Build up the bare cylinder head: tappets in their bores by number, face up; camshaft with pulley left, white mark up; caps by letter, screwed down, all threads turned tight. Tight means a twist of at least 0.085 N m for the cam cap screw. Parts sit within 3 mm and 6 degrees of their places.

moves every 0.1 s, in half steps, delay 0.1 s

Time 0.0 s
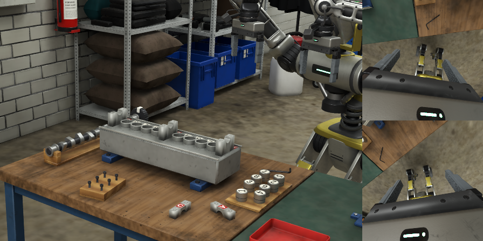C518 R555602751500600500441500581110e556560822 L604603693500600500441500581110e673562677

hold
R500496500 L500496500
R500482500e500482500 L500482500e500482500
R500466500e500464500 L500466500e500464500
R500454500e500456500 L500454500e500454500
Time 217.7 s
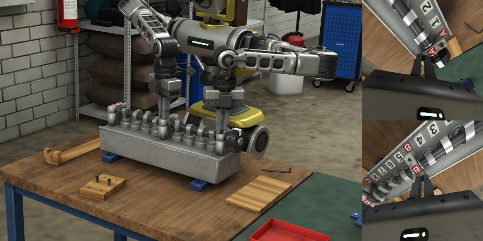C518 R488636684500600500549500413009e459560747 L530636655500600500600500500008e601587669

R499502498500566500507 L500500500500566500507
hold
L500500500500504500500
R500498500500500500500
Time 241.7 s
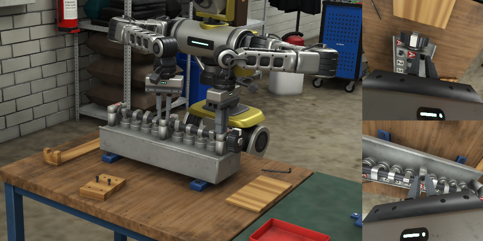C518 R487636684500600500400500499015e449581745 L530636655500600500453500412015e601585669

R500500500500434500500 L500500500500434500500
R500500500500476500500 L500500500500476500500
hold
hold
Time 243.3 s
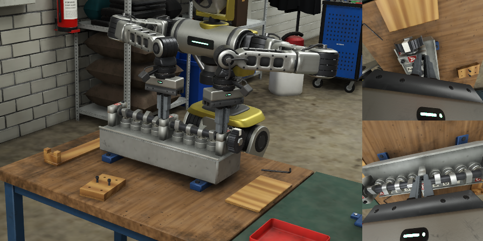C518 R487636684500600500421500561008e449579745 L530636655500600500409500459008e601585669

R502500499500612500500 L499500498500612500500e504496502
R502500499500612500500 L499500498500612500500
R502500499500612500500 L499500498500612500500
R502500499498614501500 L499500498500614500500
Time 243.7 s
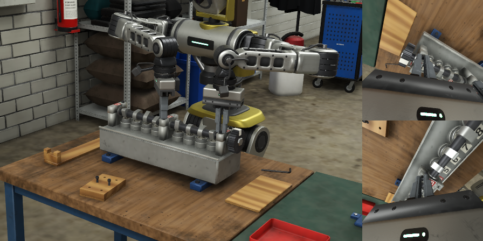C518 R487636684500600500491500600008e450577745 L530636655500600500409500540008e601585669

R502500499498614501500e506482500 L499500498500614500500
R502500499500612500500 L499500498500612500500
R503500497500612500500 L499500498500612500500
R502500496498612501500 L499498498500612500500e500498500
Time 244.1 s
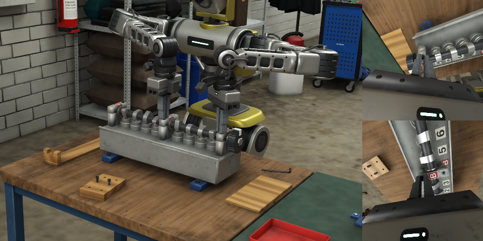C518 R487636684500600501568500573008e451574745 L530636655500600500469500595008e601586669

R500500497497612500500 L499498498501612502500
R500500497497612500500 L497498500501612502500
R500500497498612501500 L497498500500612500500
R500500497500614500500e511480501 L497498500500614500500e500496500
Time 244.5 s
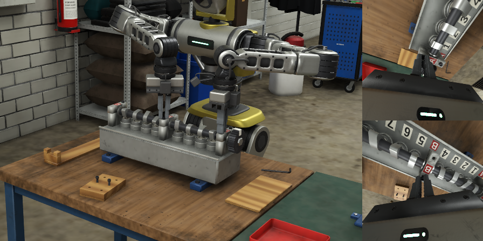C518 R487636684500600500600500498008e451572745 L530636655500600500549499587008e601587669

R500500497498614501500 L500498500500614500500
R500500497498612501500 L500498500500612500500
R500500497498612501500 L500498500500612500500
R499500498498612501500 L500498500500612500500
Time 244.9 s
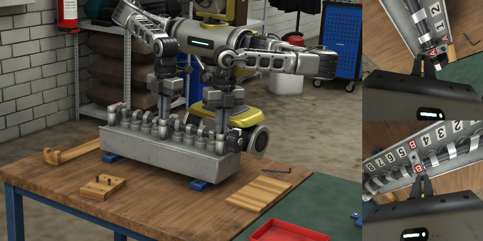C518 R488636684500600500566500425008e454568746 L530636655501600500598499521008e601587669

R499500498500612500500 L500498500500612500500e504496502
R499500498500612500500 L500498500500612500500
R499500498498614501500 L500498500500612500500
R499500498498614501500 L500498500500612500500
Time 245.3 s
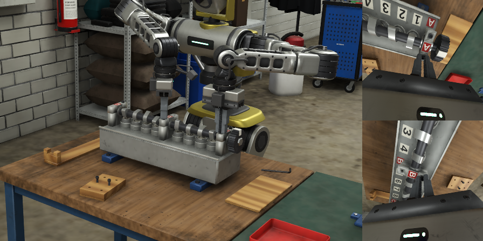C518 R488636684500600500488500401008e456564746 L530636655500600500582500442008e601587669

R499500498500604500510 L500498500500606500510
R499500498500566500507 L500498500500566500507
L500498500500524500500
hold
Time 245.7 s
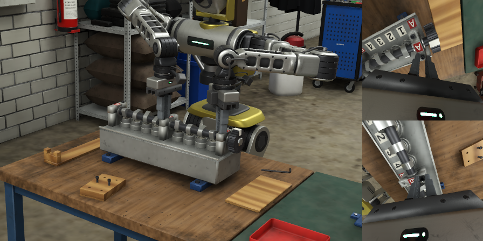C518 R487636683500600500433500425015e459561746 L530636655500600500534500406015e601587669

R500500500500492500500 L500500500500492500500
R500500500500454500500 L500500500500454500500e501492502
R500500500500412500500e492510499 L500502500500412500500
R498500501500390500500 L500500500500392500500
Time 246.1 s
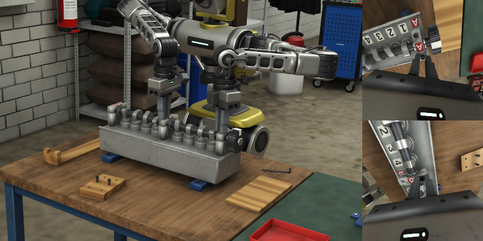C518 R487636683500600500461500408015e458562746 L530636655500600500562499422015e601586669

R500500500500388500500 L500500500501388502500
R500500500500388500500 L500500500501386502500
R500500500500388500500 L500500500500386500500
R501500502500388500500 L500500500500388500500
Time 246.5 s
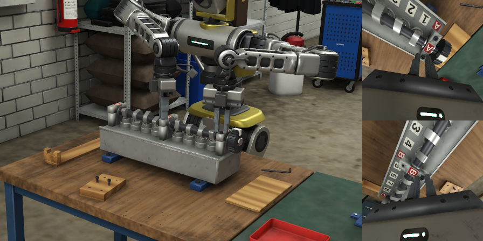C518 R487636683500600500533500406015e455565746 L530636655500600500599500484015e601587669

R500500500500388500500 L500500500500388500500e501492502
R500500500500388500500 L500500500502388499500
R500500500500388500500 L498500501500388500500
R500500500500386500500 L500500500500388500500
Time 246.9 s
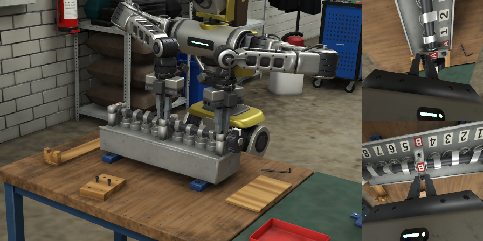C518 R487636684500600500596500470015e452570746 L530636655500600500572500570015e601586669

R500500500500386500500 L500500500500388500500
R500500500500388500500 L500500500500388500500
R500500500500388500500 L500500500500388500500
R500500500500388500500 L500500500501388502500e501494502
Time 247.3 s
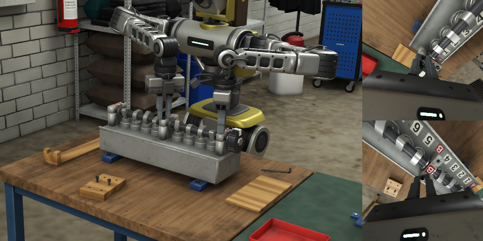C518 R487636683500600500591500542015e451573745 L530636655500600500507500600015e601586669

R500500500500388500500 L500500500501388502500
R500500500502388499500 L500500500500386500500
R500500500500388500500 L500502500500386500500
R502500499500388500500e500508497 L500500500500388500500
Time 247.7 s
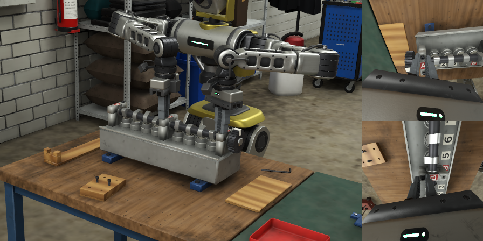C518 R487636684500600500530500596015e450576745 L530636655500600500430500572015e601586669

R500502500500388500500 L500498500500388500500
R500500500500388500500 L500500500500388500500e497494500
R500500500500388500500 L500500500500388500500
R500500500500386500500 L500500500500388500500
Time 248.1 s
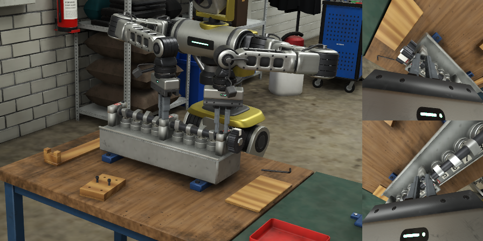C518 R487636683500600500449500586015e449578745 L530636655500600500400500497015e601586669

R500500500502386499500 L500500500501388502500
R500500500500388500500 L500500500500388500500e500498500
R500500500500388500500 L500500500500388500500
R500500500500388500500 L500500500500388500500
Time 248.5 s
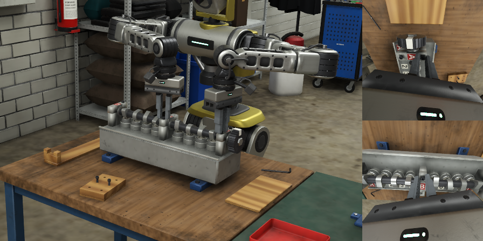C518 R487636684500600500402500520015e449580745 L530636655500600500435500424015e601586669

R500500500500396500500 L500500500500394500500e504494502
R501500502500434500500 L500500500500432500500
R500500500500476500500
hold
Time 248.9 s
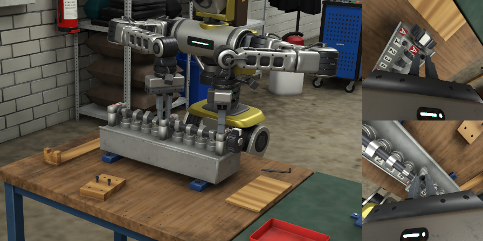C518 R487636684500600500408500461015e449582745 L530636655500600500491500400015e601585669

hold
R501500502500500500485 L500500500500500500485
hold
R500500500
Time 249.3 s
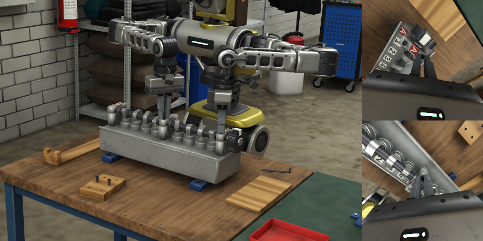C518 R487636683500600500408500460009e449582744 L530636655500600500491500400009e601585669

hold
R500500500500508500500 L502500499500508500500
R500500500500546500500 L502500499500546500500
R500500500501586502500 L502500499500586500500
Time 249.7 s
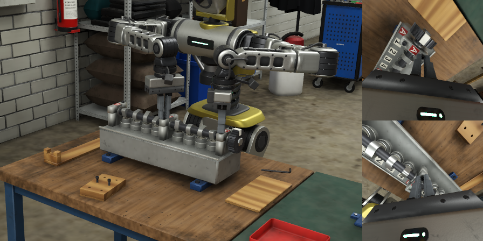C518 R487636683500600500406500466009e449582745 L530636655500600500485500401008e601585669

R500500500501606502500 L502500499500606500500
R500500500500610500500e501486502 L502500499500610500500
R500500500500610500500 L500500497500612500500
R500500500500610500500 L500500497500612500500e500498500
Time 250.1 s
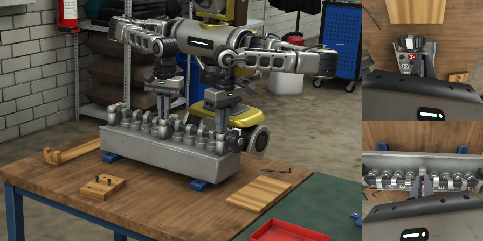C518 R487636683500600500409500542009e449580745 L530636655500600500420500440008e601586669

R503500500500612500500 L500500497498610501500
R503500500500612500500 L499500498498610501500
R503500500500610500500 L499500498500612500500
R502500499500610500500 L499500498500612500500e500496500
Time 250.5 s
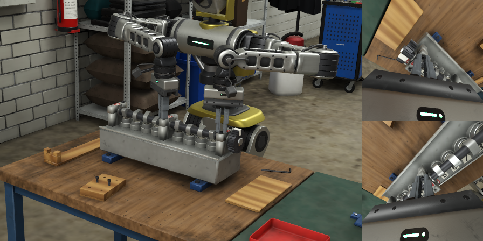C518 R487636684500600500479500598009e449577745 L530636655500600500404500528008e601586669

R502500499500610500500 L499500498498612501500
R503500497500610500500 L499500498498610501500
R503500497500612500500 L499500498500610500500
R503500497500612500500 L499500498500610500500
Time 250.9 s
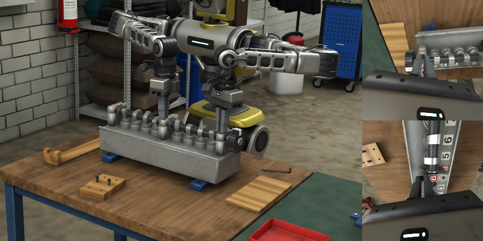C518 R487636684500600500548500587009e450576745 L530636655500600500446500584008e601586669

R502500496500610500500e508480504 L499500498500612500500
R502500496497610500500 L497500500500612500500e500496500
R502500496497610500500 L497500500500610500500
R500500497497612500500 L497500500501610502500
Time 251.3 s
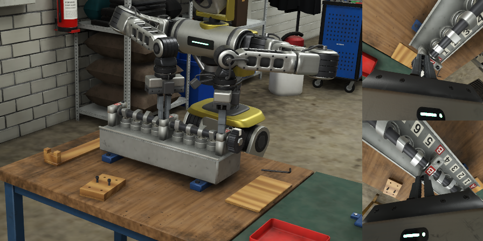C518 R487636684500600500597500524009e451572745 L530636655501600500526500597008e601586669

R500500497500612500500 L497500500501610502500
R500500497500612500500 L497500500500612500500
R500500497498610501500 L500500500500612500500e497496500
R500500500498610501500 L500500497500610500500
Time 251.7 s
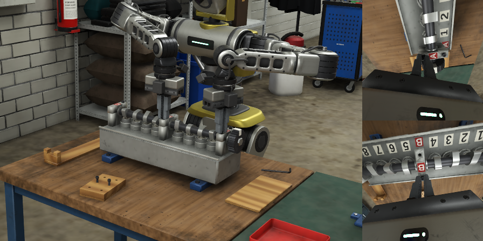C518 R487636684500600500583500445008e453569746 L530636655501600500588499547008e600587669

R500500500500612500500 L499500498498610501500
R502500499502608499500 L499500498498608501500
R502500499500582500500 L500500500500584500500
R500500497500554500500 L500500500500556500500
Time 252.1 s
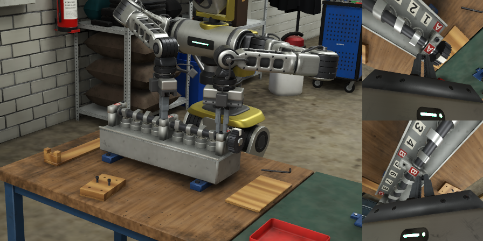C518 R487636684500600500516500401009e455565746 L530636655500600500594500467009e601587669

R499500498500542500500 L500500500500540500500
R499500498500540500500 L500500500500538500500e497494500
R499500498500538500500 L500500500500538500500
R500500497500534500500 L500500500500534500500
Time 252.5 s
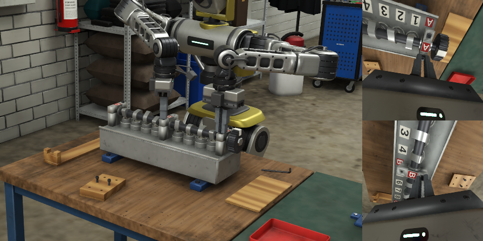C518 R487636684500600500489500401009e456564746 L530636655500600500582500443008e601587669

R502500499500522500500 L500500500500520500500
hold
hold
R500500497500512500500 L499500498500510500500
